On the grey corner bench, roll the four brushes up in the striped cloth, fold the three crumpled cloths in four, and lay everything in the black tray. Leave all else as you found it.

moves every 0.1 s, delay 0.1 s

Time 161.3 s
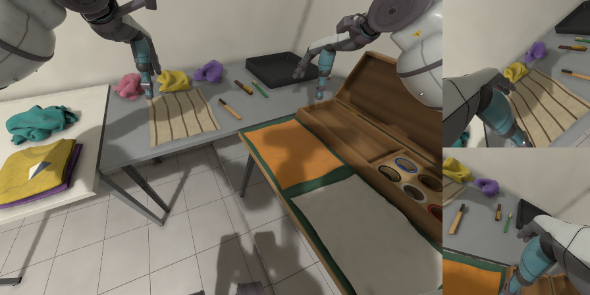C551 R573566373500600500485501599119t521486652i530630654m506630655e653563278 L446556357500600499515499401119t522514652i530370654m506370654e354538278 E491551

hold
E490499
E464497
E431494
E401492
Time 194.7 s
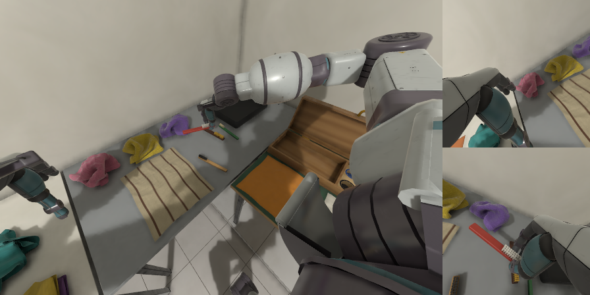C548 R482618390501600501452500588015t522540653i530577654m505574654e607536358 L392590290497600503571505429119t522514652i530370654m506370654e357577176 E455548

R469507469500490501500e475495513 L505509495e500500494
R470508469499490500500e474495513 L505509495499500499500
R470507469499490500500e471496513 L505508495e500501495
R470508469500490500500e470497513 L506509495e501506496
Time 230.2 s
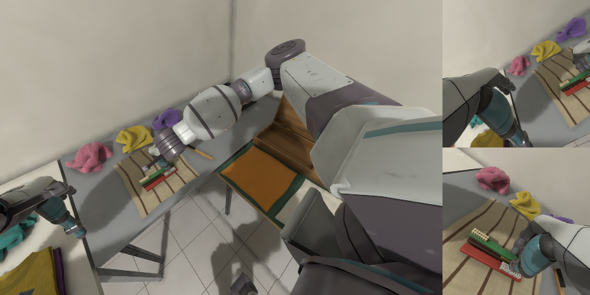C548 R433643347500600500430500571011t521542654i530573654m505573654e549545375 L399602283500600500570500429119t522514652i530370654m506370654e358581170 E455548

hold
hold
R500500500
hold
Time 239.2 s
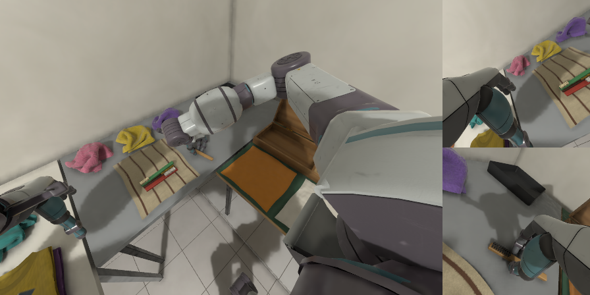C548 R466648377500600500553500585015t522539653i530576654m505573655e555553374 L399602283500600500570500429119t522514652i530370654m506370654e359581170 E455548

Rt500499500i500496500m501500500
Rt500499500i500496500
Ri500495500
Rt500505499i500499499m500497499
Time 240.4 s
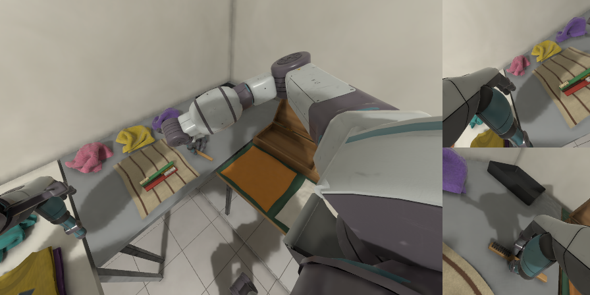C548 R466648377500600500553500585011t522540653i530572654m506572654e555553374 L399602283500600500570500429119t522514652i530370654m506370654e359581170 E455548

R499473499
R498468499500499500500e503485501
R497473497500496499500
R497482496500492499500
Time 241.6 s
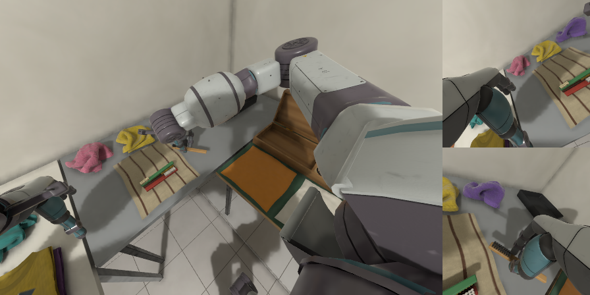C548 R455629364501600501513499599011t522540653i530572654m506572654e555543375 L399602283500600500570500429119t522514652i530370654m506370654e359581170 E455548

R481497479500484501500e491496501
R482499480499483501500
R482500480499483500500
R481499480500484500500
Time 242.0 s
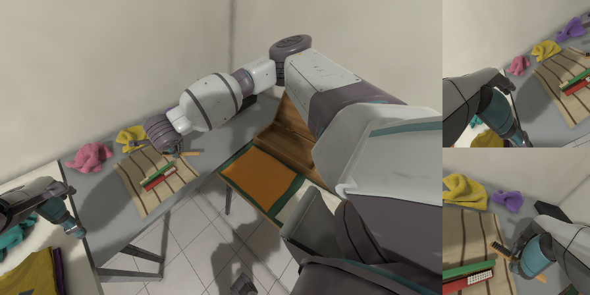C548 R447629355501600500488500599011t522540653i530572654m506572654e550542375 L399602283500600500570500429119t522514652i530370654m506370654e359581170 E455548

R481500479500484500500
R481501479500484501500e489498500
R481502479499484501500e489496500
R481502479499484501500
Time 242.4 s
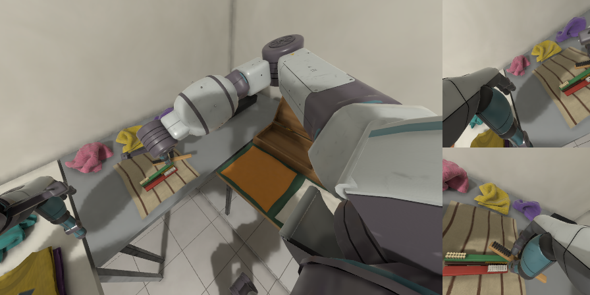C548 R439629346501600501465499594011t522540653i530572654m506572654e545542375 L399602283500600500570500429119t522514652i530370654m506370654e359581170 E455548

R482503480500484500500
R483503482500484500500
R484503484499484500500
R487505487499485501500e497498500
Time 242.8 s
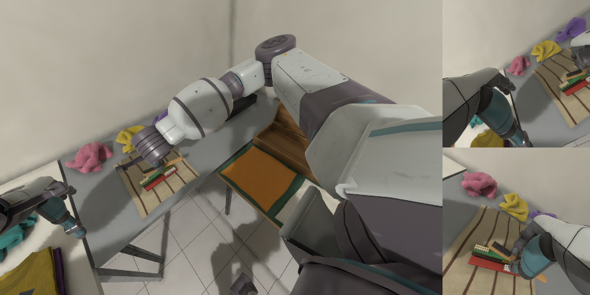C548 R431630338501600501444500583011t522540653i530572654m506572654e540542375 L399602283500600500570500429119t522514652i530370654m506370654e359581170 E455548

R491510490500488501500
R494513494500492501500
R496515496499495500500
R497513498499497500500
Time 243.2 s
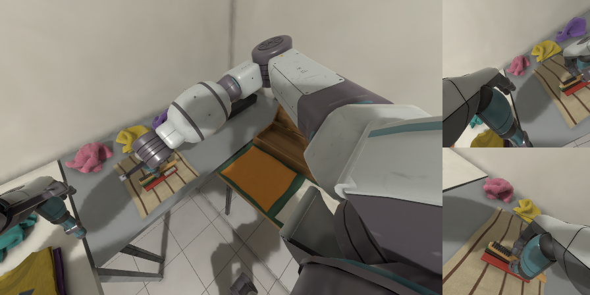C548 R427634334500600501432500573011t522540653i530572654m506572654e538543375 L399602283500600500570500429119t522514652i530370654m506370654e359581170 E455548

R499508499
R500503499
hold
hold
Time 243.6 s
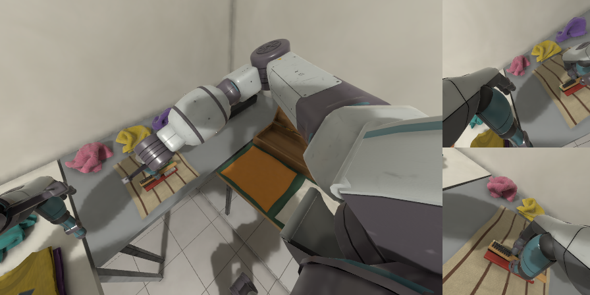C548 R427637334501600500430500572011t522540653i530572654m506572654e537545375 L399602283500600500570500429119t522514652i530370654m506370654e359581170 E455548

hold
R500502501500498500500
R500503501500497501500
R500504501500496501500
R500504501
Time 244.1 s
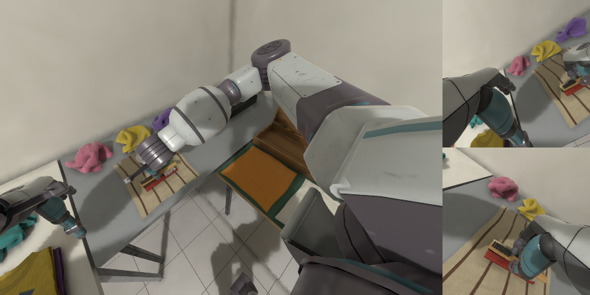C548 R427638334500600500429500570011t522540653i530572654m506572654e538545375 L399602283500600500570500429119t522514652i530370654m506370654e359581170 E455548

R499504501500498500500
R499504500
R500505500e498499500
R501505500
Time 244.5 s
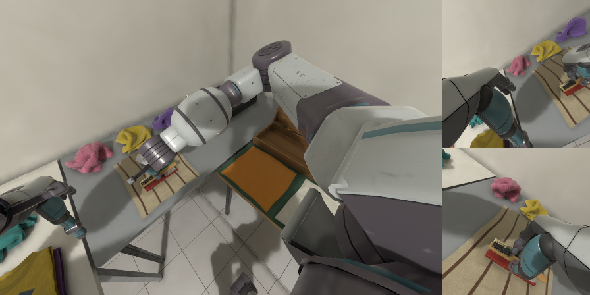C548 R427640334500600500426500567011t522540653i530572654m506572654e539546375 L399602283500600500570500429119t522514652i530370654m506370654e359581170 E455548

R500504500t500509498m500496499
R500500500
hold
hold
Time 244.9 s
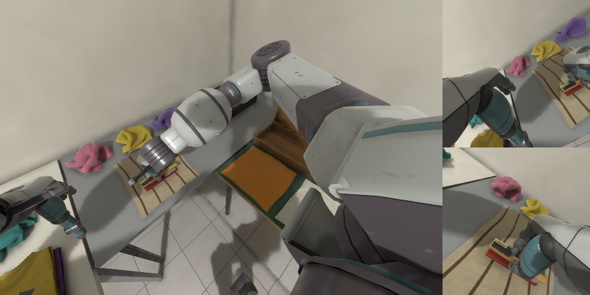C548 R427641334500600500426500568011t522540653i530572654m506570654e538546375 L399602283500600500570500429119t522514652i530370654m506370654e358581170 E455548

Rt500507498i500497499
Rm500499500
Ri500499500
hold
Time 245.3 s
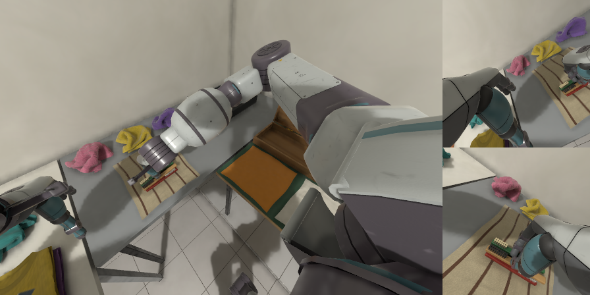C548 R427641334500600500426500568000t522550651i530567652m506567653e538546375 L399602283500600500570500429119t522514652i530370654m506370654e358581170 E455548

Rt500492502i500507502m500507501
Rt500489502i500510502m500510501
Rt500487502i500512502m500512501
Rt500490501i500509501m500511501
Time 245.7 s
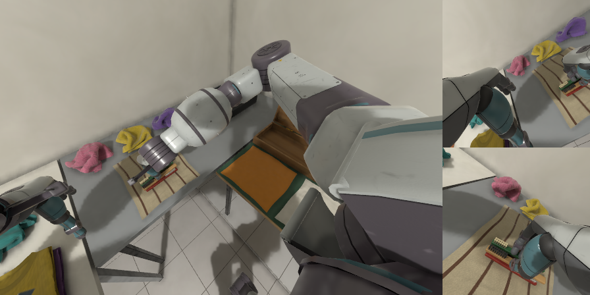C548 R427641334500600500426500568013t522541653i530575654m506575654e538546375 L399602283500600500570500429119t522514652i530370654m506370654e359581170 E455548

Ri500505500m500509501
Rm500506500
Rm500505501
hold
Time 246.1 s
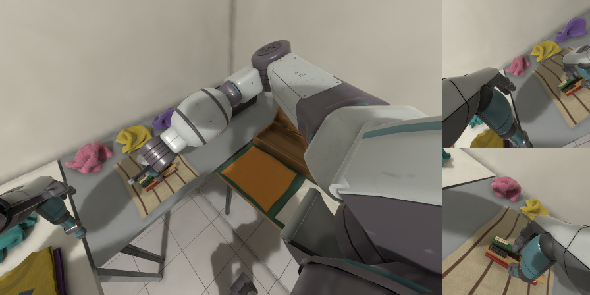C548 R427640334500600500426500568028t522534653i530582655m506584654e538546375 L399602283500600500570500429119t522514652i530370654m506370654e358581170 E455548

Rm500500501
hold
hold
Rm499500500
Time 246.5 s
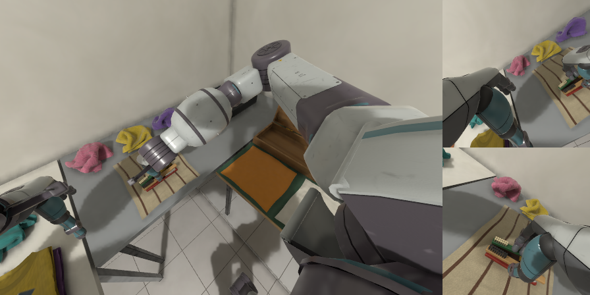C548 R427640334500600500426500568029t522534653i530582655m506584655e538546375 L399602283500600500570500429119t522514652i530370654m506370654e358581170 E455548

R500498500 L501501501t500497501i500503501m500503500
R500493500m500499500 L502503502t500494501i500506501m500507500
R501486501500501500500 L504505503t500491501i500509501m500509500
R501479501 L506507505t500490500i500509500m500510500
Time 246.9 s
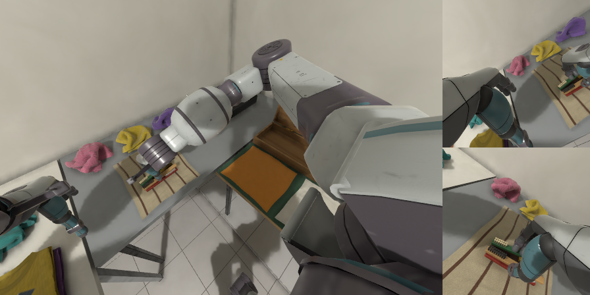C548 R427638334500600500426500568028t522534653i530582655m505583655e539545375 L400603283500600500570500429113t522509653i530376655m506375654e359582170 E455548

R501478501500501500500 L508509506t500490500i500509500m500510500
R501484501 L508510507t499490500i500510500m500511500
R501491501e501492500 L508511508t499490500i500510500m500511500
R502495502 L509511508t500489500i500510500m500511500
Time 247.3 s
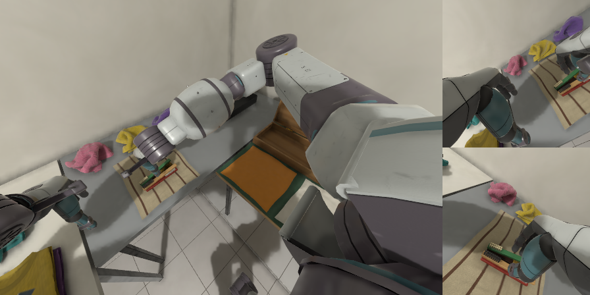C548 R427631335500600500427500569028t522534653i530582655m506583655e541542375 L403607286500600500570500429087t521496653i530389655m506389654e359585174 E455548

R505498502500501500500 L509511508t500489500i500510500m500511500
R508501502 L509511508t500490500i500511500m500511500
R510501503 L510512508t500490500i500511500m500510500
R512500504 L511513507t500491500i500505500m500505500
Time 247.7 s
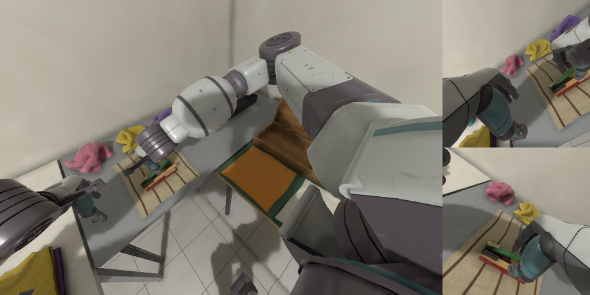C548 R430630335500600500428499569028t522534653i530582655m506583655e543541375 L406611289500600500570500429059t521482653i530403655m506403654e361589179 E455548

R515500504500501500500 L510513508t500498500i500505500m500505500
R517501504 L510513508t500498500
R519501505e520498499 L510513509m500501500e504507512
R520500506e522496499 L511513509t501491499i500506499m500502499e504506512
